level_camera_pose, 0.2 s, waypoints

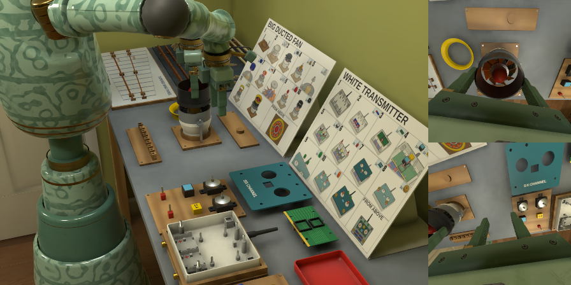R -12 663 1357, -1 100 0, 31 0 -95, 48. L -83 693 1559, -1 100 0, 9 0 -100, 95. Base. Camera 859, -2 49 87, 100 3 0
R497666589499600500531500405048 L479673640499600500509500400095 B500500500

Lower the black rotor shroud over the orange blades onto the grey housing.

R497666589499600500530500405048 L479675640499600500508500400088
